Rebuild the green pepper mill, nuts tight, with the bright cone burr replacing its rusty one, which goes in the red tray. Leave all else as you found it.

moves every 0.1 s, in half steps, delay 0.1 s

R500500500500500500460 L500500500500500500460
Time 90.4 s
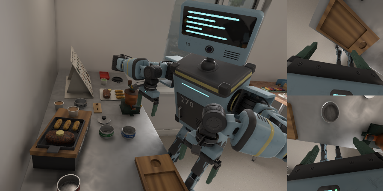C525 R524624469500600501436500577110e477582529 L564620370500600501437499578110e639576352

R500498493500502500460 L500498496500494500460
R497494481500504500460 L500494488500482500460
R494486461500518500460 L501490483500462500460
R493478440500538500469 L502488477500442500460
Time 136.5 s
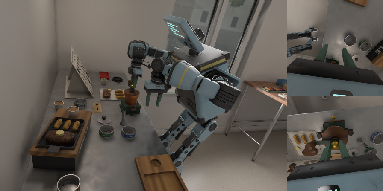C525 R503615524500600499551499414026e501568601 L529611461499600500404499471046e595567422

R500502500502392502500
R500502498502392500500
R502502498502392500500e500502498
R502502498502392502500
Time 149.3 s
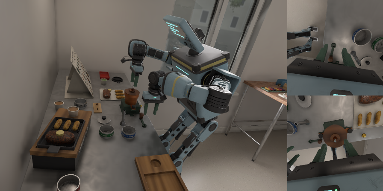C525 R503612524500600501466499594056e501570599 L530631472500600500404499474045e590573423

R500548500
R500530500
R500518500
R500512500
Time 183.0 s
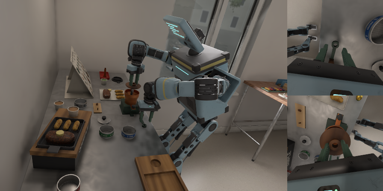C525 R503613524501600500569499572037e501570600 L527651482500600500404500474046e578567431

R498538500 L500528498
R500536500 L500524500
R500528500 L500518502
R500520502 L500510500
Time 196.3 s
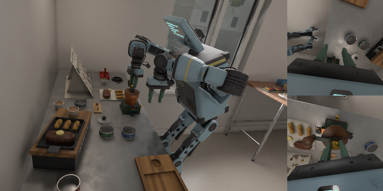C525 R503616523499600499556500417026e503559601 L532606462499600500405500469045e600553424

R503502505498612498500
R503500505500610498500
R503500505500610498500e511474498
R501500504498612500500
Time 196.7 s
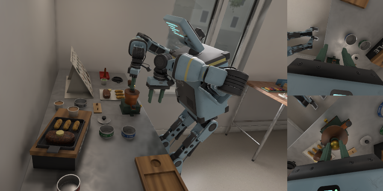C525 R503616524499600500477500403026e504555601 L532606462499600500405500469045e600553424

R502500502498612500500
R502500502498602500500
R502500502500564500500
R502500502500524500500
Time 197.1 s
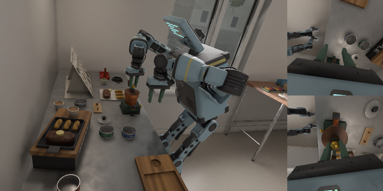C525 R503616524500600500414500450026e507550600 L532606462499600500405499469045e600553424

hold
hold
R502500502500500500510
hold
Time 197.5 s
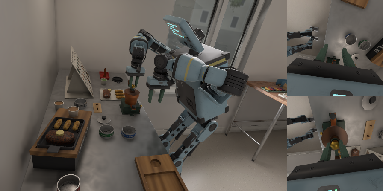C525 R503616524500600500409500459026e507550600 L532606462499600500405499469045e600553424

R500498500500494500500
R498498500500482500500
R498498500500448500500
R500500500502412500500
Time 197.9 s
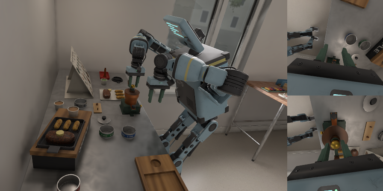C525 R503616524500600500412500453036e507550600 L532606462499600500405499469045e600553424

R500502500502396500500
R500500500500394500500
R500500498500394500500
R500500500502392502500e495512503
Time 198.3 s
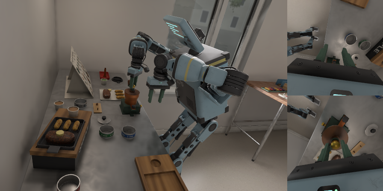C525 R503616524500600500465500406036e505555601 L532606462499600500405499469045e600553424

R500502500502392502500
R502500500502394500500
R502502500502392498500
R498500500500392500500
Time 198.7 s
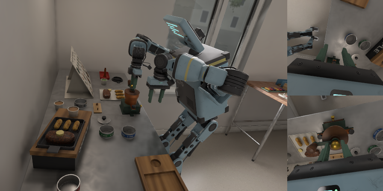C525 R503616524500600500544500410036e503558601 L532606462499600500405499469045e600553424

R500500500500392500500
R500500500500394500500
R500500500502394500500
R500500500502392500500e498508498
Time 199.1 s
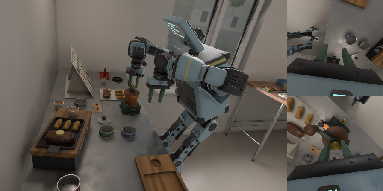C525 R503616524501600499595499470036e502563602 L532606462499600500405499469045e600553424

R500500498502392500500
R500500500500392500500
R500500500500392500500
R500502500502394500500
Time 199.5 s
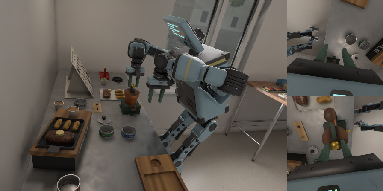C525 R503616524501600500587499549036e501565601 L532606462499600500405499469045e600553424

R500500500502394500500
R502500500500392500500
R500500500500392500500e498508500
R500502500502392500500
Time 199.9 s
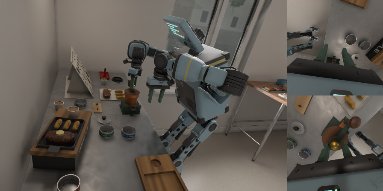C525 R503616524500600500524500597036e501568601 L532606462499600500405499469045e600553424

R500500500502392500500
R500498500500392500500
R500500500500394500500
R500500500502400500464e501502496
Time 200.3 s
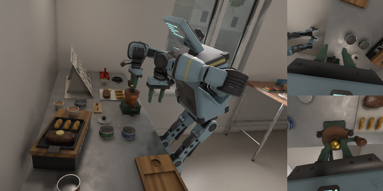C525 R503616524500600500446500584036e500571600 L532606462499600500405499469045e600554424

R500500500502438500500
R500502500500478500500
R500502500
R500502500500500500500
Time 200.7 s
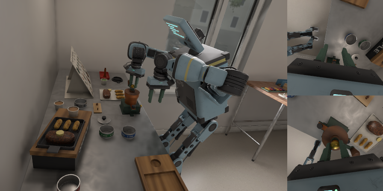C525 R503616524500600500413500550027e500571600 L532606462499600500405500469045e600553424

hold
R500502500500508500500
R500502500500546500500
R500502500500586500500
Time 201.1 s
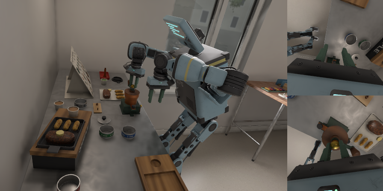C525 R503616524500600500417500555026e500571600 L532606462499600500405499469045e600553424

R500502500498606500500
R500502500498610500500e501488504
R500502502498610500500
R498502502498610500500
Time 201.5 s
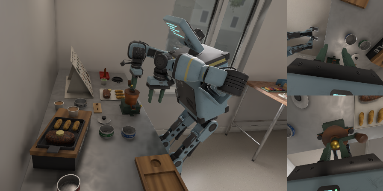C525 R503616524500600501479499598026e501569600 L532606462499600500405499469045e600553424

R498502502498608500500
R498502502498610500500
R499502504498610500500e503482507
R499502504498610500500
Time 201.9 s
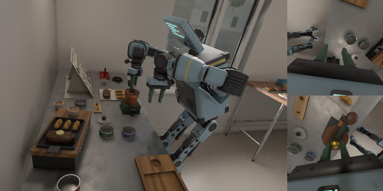C525 R503616523501600500558499582026e501568600 L532606462499600500405499469045e600553424

R499502504500610500500
R499502504500610500500
R499502504500610500500
R501502506500610500500
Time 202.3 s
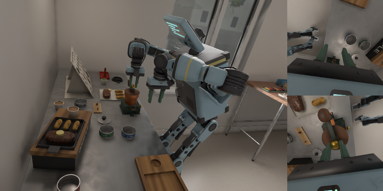C525 R503616523501600499599499514026e502564601 L532606462499600500405500469045e600553424

R501502506500610500500e504482503
R501502506500610500500
R501502504500610500500
R501502504500608498500
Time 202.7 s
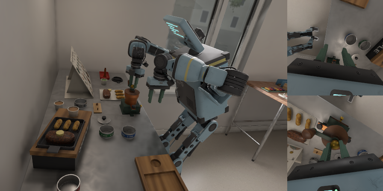C525 R503616523500600499577500436026e502561601 L532606462499600500405500469045e600553424

R503502505498608498500e506480501
R503502505498610500500
R503502505498610500500
R504502503498608498500
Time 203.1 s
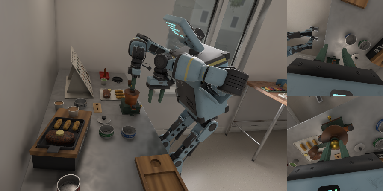C525 R503616523499600500506500400026e504557601 L532606462499600500405500469045e600553424

R504500503498608498500e509478498
R502500502498610500500
R502500502498610500500
R502500502498602500500
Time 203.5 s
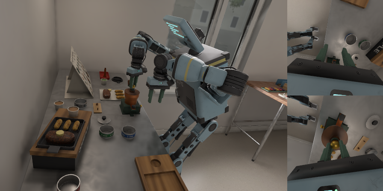C525 R503616524499600500431500428026e505553601 L532606462499600500405499469045e600553424

R502500500498564500500
R500500500500522500500
hold
hold
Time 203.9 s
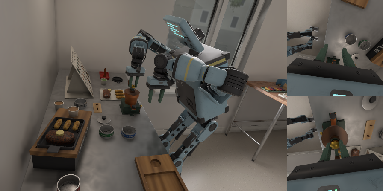C525 R503616524500600500409500459026e506550600 L532606462499600500405499469045e600553424

R500500500500500500510
hold
R500500500500494500500
R500500500500482500500
R500500500500448500500
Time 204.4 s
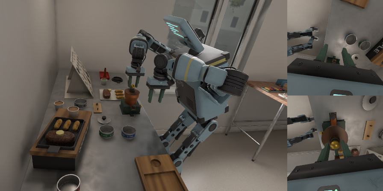C525 R503616524500600500410500457036e506551600 L532606462499600500405499469045e600553424

R500500500502412500500
R500500500502396500500
R500502500500394500500e493516505
R500502500500392500500
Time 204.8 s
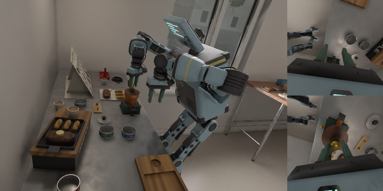C525 R503616524500600500447500415036e505554601 L532606462499600500405499469045e600553424

R502500500502392502500
R502500500502392502500
R500500500502392500500
R500502500500394500500
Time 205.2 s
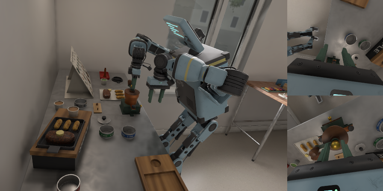C525 R503616524499600500525500403036e503558601 L532606462499600500405499469045e600553424

R500500500500394500500
R500500500502392500500
R500500500502392500500
R500500498502392500500e498508498
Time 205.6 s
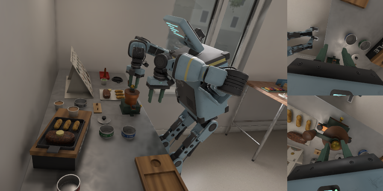C525 R503616524500600500587500451036e502562602 L532606462499600500405499469045e600553424

R500500500502394500500
R500500500500394500500
R500500500500392500500
R500502500502392500500
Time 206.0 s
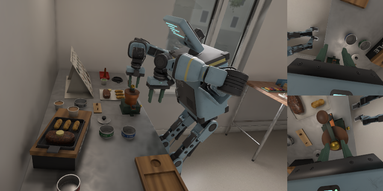C525 R503616524500600500595500530036e501565601 L532606462499600500405499469045e600553424

R500500500502392500500
R500500500502392500500
R500500500500392500500e500504502
R500500500500394500500
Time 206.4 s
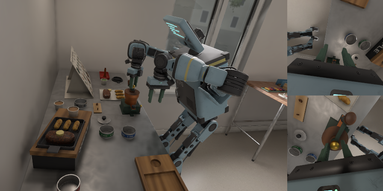C525 R503616524500600500543500590036e501568601 L532606462499600500405499469045e600553424

R500500500502394500500
R500504500502392500500
R500500500500392500500
R500500500502392500500
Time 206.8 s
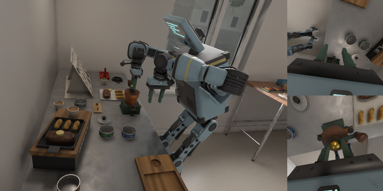C525 R503616524500600500464500593036e501570600 L532606462499600500405500469045e600553424

R500500500502400500464
R500500500500438500500
R500500500500478500500
hold
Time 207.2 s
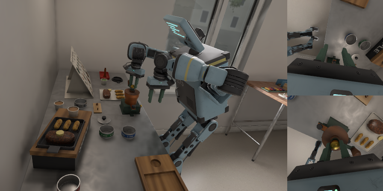C525 R503616524500600500414500551027e500572600 L532606462499600500405499469045e600553424

hold
hold
R500500500500506500500
R500500500500544500500
R500500500500586500500
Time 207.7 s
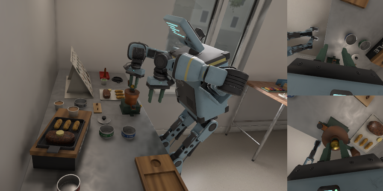C525 R503616524500600500414500551027e500572600 L532606462499600500405499469045e600553424

R500500500500606500500e502486502
R500500500498608500500
R500500502498608500500
R500500502498610500500
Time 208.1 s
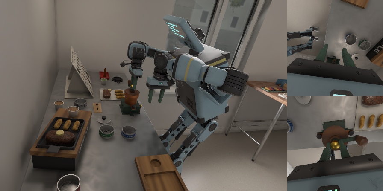C525 R503616524500600501469500595027e501570600 L532606462499600500405500469045e600553424

R500500502498610500500
R500500502498608500500e502486502
R499500504498608500500
R499500504498610502500
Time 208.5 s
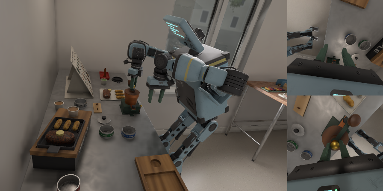C525 R503617523501600500549499587027e501568600 L532606462499600500405500469045e600553424

R499500504498610502500
R499500504500608500500
R499500504500608500500e504482501
R501500504500608500500
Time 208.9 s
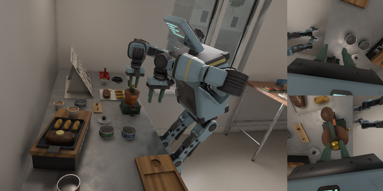C525 R503617523501600500597499524027e501566601 L532606462499600500405499469045e600553424

R501500504500610500500
R501500504500608500500
R501500504498608500500e504480503
R501500504498608500500
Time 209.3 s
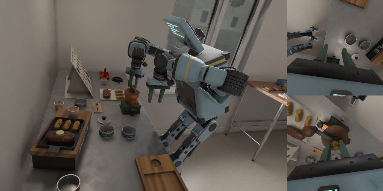C525 R503617523500600500583500445027e502562601 L532606462499600500405500469045e600553424

R501500504498608500500
R503500505498608498500
R503500505498610498500
R504500503498608498500e509476498
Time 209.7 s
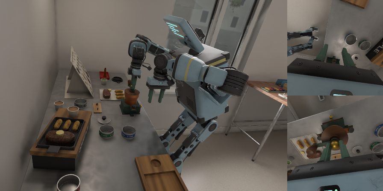C525 R503617523499600500516500401027e503558601 L532606462499600500405500469045e600553424

R502498502498608500500
R502498502498608500500
R502498502498608500500
R502498502498600500500
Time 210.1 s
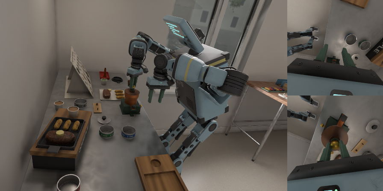C525 R503617524500600501439500421027e505553600 L532606462499600500405499469045e600553424

R502498502498562500500
R500498500498522502500
hold
hold
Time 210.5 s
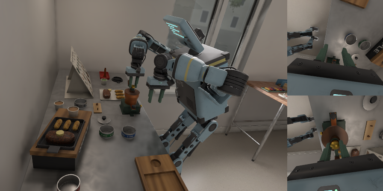C525 R503617524500600501409500459027e506551600 L532606462499600500405499469045e600553424

R500498500500500502510
R500498500500500502509
R500498500500494500500
R500500500500482500500
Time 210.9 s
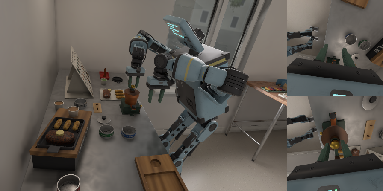C525 R503617524499600500409500458036e506551600 L532606462499600500405499469045e600553424

R500502500500448500500
R500502500500412500500
R500500500500396500500
R502500500502394500500
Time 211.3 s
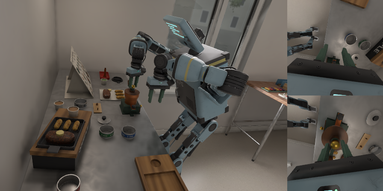C525 R503617524500600500439500421036e505554601 L532606462499600500405499469045e600553424

R500500500502392502500e496512501
R500502500500392500500
R500500500500392500500
R500500500502394500500
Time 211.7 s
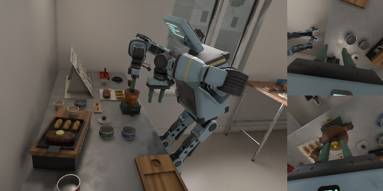C525 R503617524500600500515500401036e504557601 L532606462499600500405499469045e600553424

R500500500502394502500
R502500500500392500500
R502500500500392500500
R500500500502392500500
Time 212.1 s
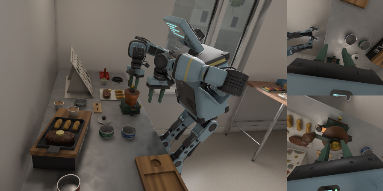C525 R503617524500600499582499443036e502562602 L532606462499600500405499469045e600553424

R500502500502392500500e498508498
R500502500502394500500
R500500500500394500500
R500500500500392500500
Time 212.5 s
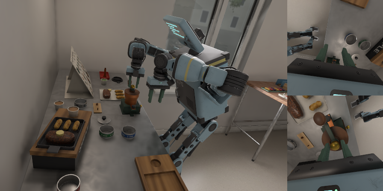C525 R503617524500600500598500520036e502564601 L532606462499600500405499469045e600553424

R500500500502392500500
R500500500502394500500
R500500500500392500500
R500500500500392500500
